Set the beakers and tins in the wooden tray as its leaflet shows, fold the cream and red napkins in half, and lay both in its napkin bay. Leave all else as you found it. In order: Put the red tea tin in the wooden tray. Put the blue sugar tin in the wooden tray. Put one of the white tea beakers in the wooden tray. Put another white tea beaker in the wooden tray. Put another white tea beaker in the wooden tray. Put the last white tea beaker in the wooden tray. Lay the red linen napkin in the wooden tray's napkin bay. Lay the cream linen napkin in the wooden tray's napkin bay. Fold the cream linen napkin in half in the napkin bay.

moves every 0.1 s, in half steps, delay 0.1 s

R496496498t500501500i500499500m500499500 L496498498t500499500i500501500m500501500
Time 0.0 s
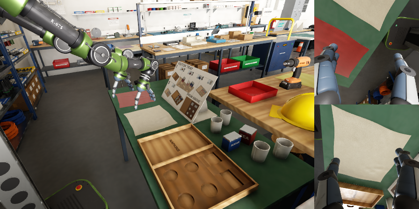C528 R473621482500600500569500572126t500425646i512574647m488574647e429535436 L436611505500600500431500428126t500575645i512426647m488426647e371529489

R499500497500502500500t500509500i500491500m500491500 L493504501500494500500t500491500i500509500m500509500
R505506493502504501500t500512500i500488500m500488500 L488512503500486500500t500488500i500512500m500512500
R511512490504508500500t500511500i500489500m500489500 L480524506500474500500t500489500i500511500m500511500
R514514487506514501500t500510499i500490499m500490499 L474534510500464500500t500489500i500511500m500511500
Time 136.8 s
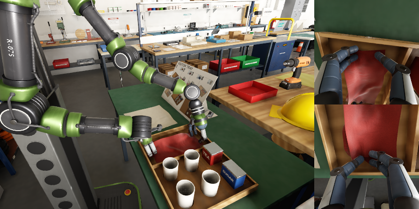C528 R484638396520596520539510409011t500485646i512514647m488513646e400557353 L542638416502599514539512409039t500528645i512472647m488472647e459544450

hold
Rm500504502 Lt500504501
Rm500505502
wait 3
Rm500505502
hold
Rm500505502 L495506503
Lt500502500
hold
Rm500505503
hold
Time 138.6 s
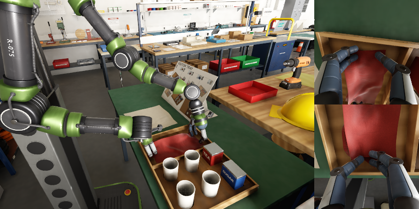C528 R484638395520596520539511409011t500485646i512514647m488512646e400557354 L542638416502599513539511409039t500528645i512472647m488472647e459544450

R508502480m500508503 L496504489
R508502480 L496504489
R508502480 L496504489
R508502480m500509503 L496504489
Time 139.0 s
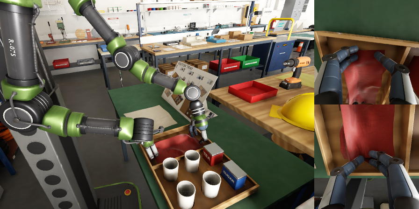C528 R486638392520596520539511409011t500485646i512514647m488513646e401557356 L542638414502599514539512409037t500527645i512472647m488472647e460543448

R506504480m500509502 L496504489t500505501
R506504480 L496504491
R506504480 L496504491t500506501
R506502480 L496504491
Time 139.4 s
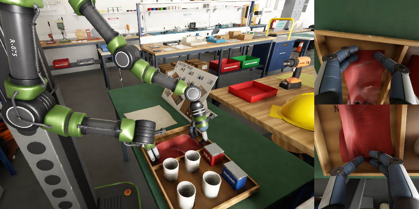C528 R487638389520596520539511409012t500485646i512514647m488514646e402557358 L542638412502599514539512409037t500526645i512472647m488472647e461543447

L496504493
R502502491m500508503 Lt500506501
Lt500507501
L496504499
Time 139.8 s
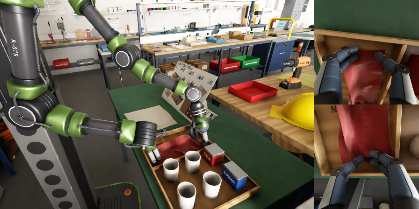C528 R488638387520596520539511409012t500485646i512514647m488515646e402558359 L542638411502599514539512409038t500528645i512472647m488472647e462542447

hold
hold
hold
R501504496m500506503 L491504496
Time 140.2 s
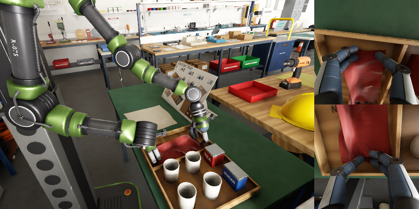C528 R488638386520596520539510409012t500485646i512514647m488515647e402558359 L542638411502599514539512409040t500529645i512472647m488472647e462542447

R505502493 L488502492
R508502490 L485502487
R510502488 L485502485
R508494490 L487496488t500502500i500501500m500501500
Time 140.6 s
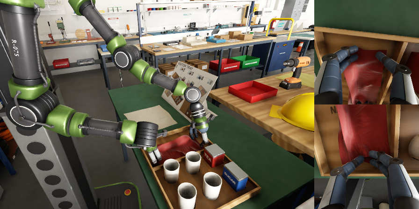C528 R489638385520596520539511409012t500485646i512514647m488514647e403558359 L541638409502599514539512409042t500531646i512472647m488472647e461542446

R505484493m500507502 L491486494t500496499i500504499m500504499
R500468502 L492468502t500491498i500506499m500506499
R496456509m500499499 L491452508t500487497i500508498m500508498
R491446516m500495498 L489444514t500501501i500497501m500497501
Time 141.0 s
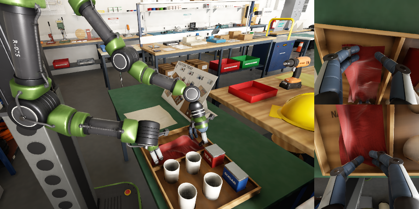C528 R490635384520596520539511409015t500485646i512514647m488520649e403558360 L540635408502599514539512409032t500526644i512476646m488476646e458544446

R491444516m500494498 L487444519i500495501m500495501
R493460514 L491460514
R495480507
hold
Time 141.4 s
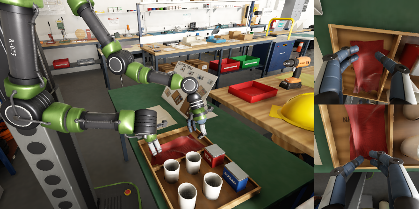C528 R489626387520596519539510409012t500485646i512514647m488515647e400557359 L538627410502599514539512409038t500528646i512473647m488473647e452549449

L500498502
hold
R498500500498500500500
R502504500495500503500 L499504504
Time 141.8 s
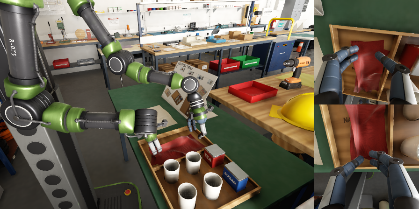C528 R489626387520596520539511409012t500485646i512514647m488514647e400557358 L539627411502599514539512409039t500529646i512473647m488473647e452549450

R508510498491500508500 L499510506
R514516497488500513500 L500514510
R516518497487498515500 L500518512
R516520497485498515500 L500518512
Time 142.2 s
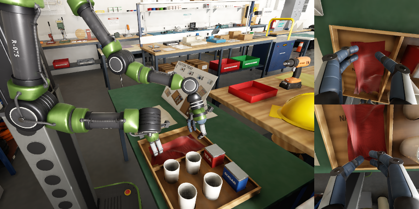C528 R491628386515598514539508408012t500485646i512514647m488514647e403558358 L539628412502599514539512409039t500529646i512473647m488473647e453548450

R515520495485498515500 L500518512500502500500
R513520495485500515500 L498518513
R515520495484500513500 L498518513
R512524498486500511500 L498524511
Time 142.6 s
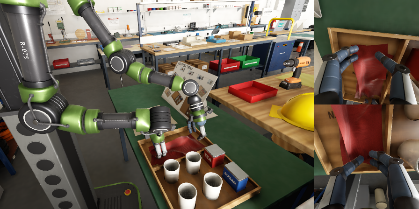C528 R493632385506600506539503408012t500485646i512514647m488514647e412560357 L539632414502599514538512408039t500529646i512473647m488473647e454548450

R508530498490500510500 L500528508
R504530499 L499530504
R502526500 L498524502
hold
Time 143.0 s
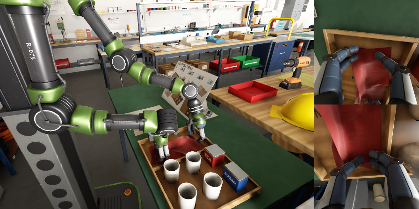C528 R495637385500600500539500408012t500485646i512514647m488514647e418561357 L539637415502599514538512408039t500529646i512473647m488473647e456547450

R498506500 L496506501
hold
hold
hold
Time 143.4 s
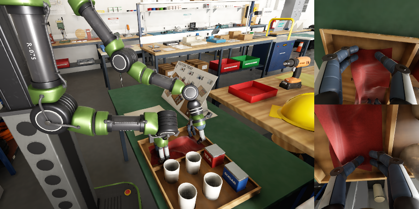C528 R495639384500600500539500408012t500485646i512514647m488514647e419561358 L539638415502599514538512408038t500528646i512473647m488473647e457546450

R496500503500502500500 L496500501
R493500505500506500500 L495500497
R489500508500508500500 L495500495t500501500
R489500508500508500500 L495500493
R489500508500508498500 L496500493
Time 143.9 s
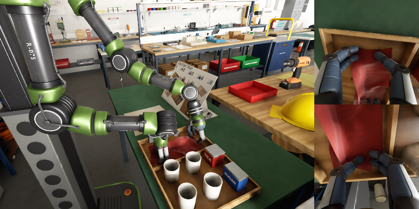C528 R494639385500600500537500407012t500485646i512514647m488514647e418561357 L539638414502599514538512408038t500528645i512473647m488473647e456546450

R491500508500508500500 L496500493
R491500508500510500500 L496500493t500502500
R491500508500510500500 L496500493
R489500508500510500500 L496500493
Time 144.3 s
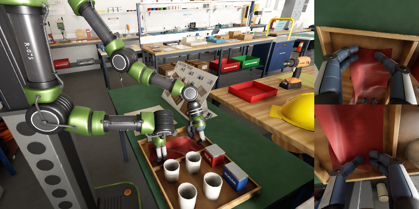C528 R493639386500600500532500405012t500485646i512514647m488514647e416561357 L539638413502599514538512408038t500528645i512473647m488473647e457546449

R489500508500508500500 L496500493
R489500508500508500500 L495500493t500502501
R489500508500508500500 L495500495
R491500508500508500500 L495500495
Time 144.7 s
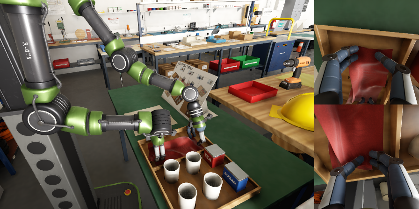C528 R492639388500600500527500404012t500485646i512514647m488514647e414560356 L539638411502599514538512408038t500528645i512473647m488473647e457546448

R491500508500508500500 L495500495t500502501
R492500510500510500500 L495500493
R490500510500510498500 L495500493
R490500510500510498500 L495500493
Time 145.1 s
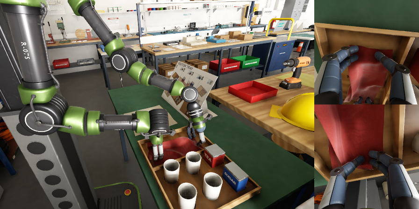C528 R491639389500600500522500402012t500485646i512514647m488514647e413560356 L538638410502599514538512408038t500528646i512473647m488473647e457546448

R491500508500508500500 L495500493
R491500508500508500500 L495500493
R491500508502508500500 L495500493t500502500
Rt500499500m500500499
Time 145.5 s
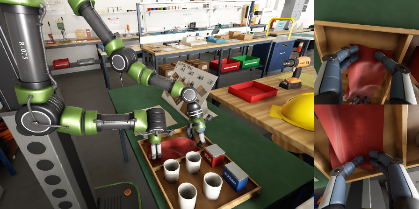C528 R489639390500600499516499401012t500485646i512514647m488514647e411560355 L538638409502599514538512408039t500529646i512473647m488473647e457545447

hold
hold
hold
R505498503m500500501 L503500505
R513498504 L508500511
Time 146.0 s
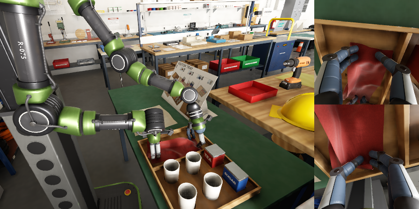C528 R489639391500600500514500401012t500485646i512514647m488514646e410560354 L538638408502599514538512408039t500529645i512473647m488473647e457545447

R519498504 L513500514
R519498504t500496500i500505500m500504500 L513500514
R513486504t500493500i500508500m500508500 L508500511
R504476501498498500500t500493500
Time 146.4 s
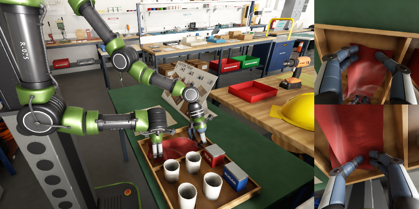C528 R491639391500600500514500401014t500484646i512515647m488515647e412560355 L540638410502599514538512408040t500530645i512473647m488473647e459544447

R498476498498492500500 L501500504
R493484497500486500500 Lt500500501
R493490497500484500500
R495494497500482500500
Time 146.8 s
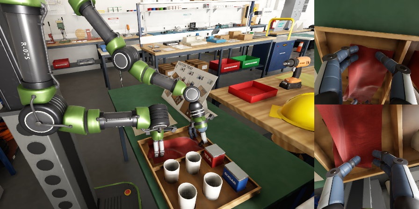C528 R492635391500600500518499402028t500477646i512522647m488522647e413560355 L540638410502599514538512408040t500530646i512473647m488473647e459544447

R495494495500482500500
R495496495500482500500 Lt500500499
R493496495500482500500
R493496495500482500500
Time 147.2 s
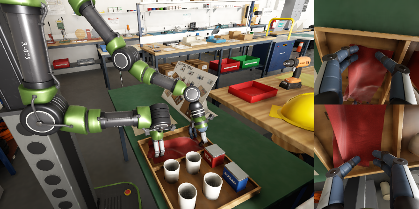C528 R491634390500600500528500404028t500477646i512522647m488522647e413560355 L540638410502599514538512408039t500529646i512473647m488473647e459544447

R493494495500482500500
R495494495500482500500
R495494497500480500500
R495496497500482500500 Lt500499501
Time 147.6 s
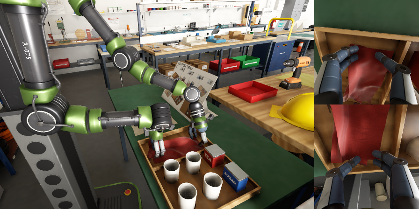C528 R490634389500600500538500408028t500477646i512522647m488522647e414560356 L540638411502599514538512408039t500529645i512473647m488473647e459544447

R495496497500482500500
R493496495500482500500
R495494495498480500500
R493494495498480500500
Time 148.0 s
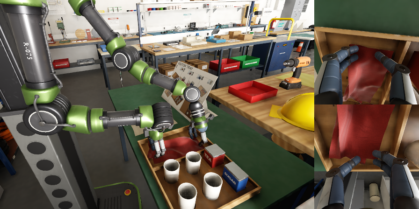C528 R490633388500600500550500413028t500477646i512522647m488522647e415561356 L540638410502599514538512408038t500528646i512473647m488473647e459544447

R495494495500482500500
R493496495500482500500
R493496495500482500500
R493496497500482500500
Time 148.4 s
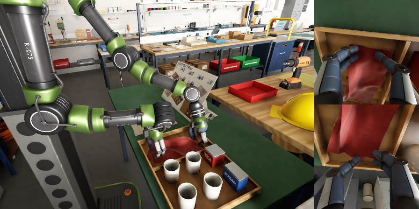C528 R489632387500600500558500419028t500477646i512522647m488522647e416561356 L541638410502599514538512408038t500528646i512473647m488473647e459544447

R495496497500482500500 Lt500501500
R495496497500484500500
hold
hold
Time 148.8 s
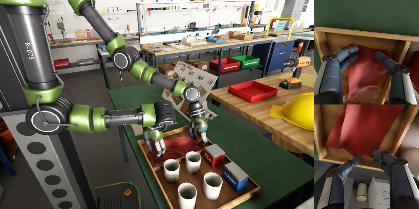C528 R488632387500600500567500426028t500477646i512522647m488522647e417561356 L540638411502599514538512408039t500528646i512473647m488473647e459544447

R498498500
hold
hold
R494504499496504501500 Lt500500499
R491510498494510501500
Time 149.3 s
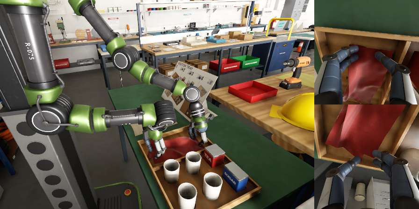C528 R488632386500600500568500426028t500477646i512522647m488522647e417561356 L540638411502599514538512408039t500529646i512473647m488473647e459544447

R487514496493514504500
R487516494491516504500 Lt500501500
R489520494491516504500
R489522496493514504500 Lt500501501
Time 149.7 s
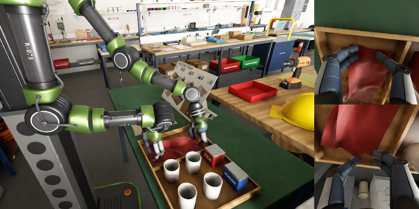C528 R486635385498600495561497421028t500477646i512522647m488522647e416561356 L540638411502599514538512408039t500529645i512473647m488473647e459544447

R493524497
R494524499 Lt500500501
R498516500
hold
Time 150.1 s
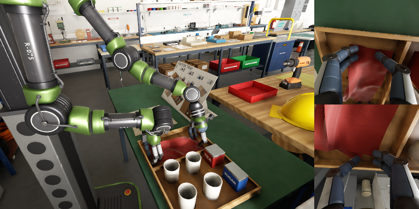C528 R486638385496600493558496418028t500477646i512522647m488522647e416561356 L540638411502599514538512408039t500529645i512473647m488473647e459544447

hold
hold
R500502498t500505500i500495500m500495500
R502502498498500498500
R503500495i500495500m500495500
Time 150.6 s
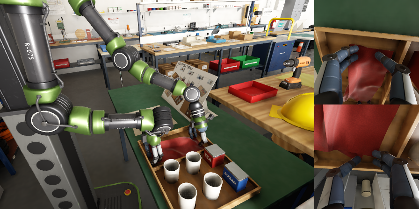C528 R486639385496600493558497418024t500479645i512520647m488520647e416561356 L540638411502599514538512408039t500528646i512473647m488473647e459544447

R503500493495500497500t500504500i500495500m500494500
R503500493t500504500i500495500m500495500
R503500493t500504500i500495500m500494500 Lt500501500
R501500494498500498500t500504501i500495500
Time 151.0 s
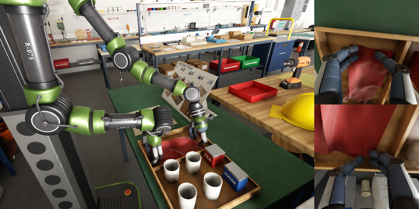C528 R487639384497600492558495419012t500484645i512514647m488514647e416561356 L540638411502599514538512408039t500528646i512473647m488473647e459544447

R501500496t500504501
R501500496498500498500t500508497i500493497m500492497
R501502496t500516492i500486494m500485494
Rt500515492
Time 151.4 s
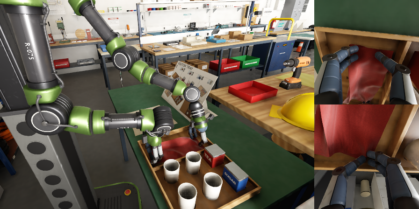C528 R487639383498600491558493419000t500491644i512508645m488507646e416561356 L540638411502599514538512408039t500529645i512473647m488473647e459544447

Rt500506497i500493498m500494498
Rt500502499i500496499m500499500
Rt500500501i500498500m500501501
Rt500499501i500499500m500502501
Rt500498501m500502501
Rt500499501
hold
Rt500499501i500500501m500501501 Lt500501501
R498496500t500498501i500501501m500502501
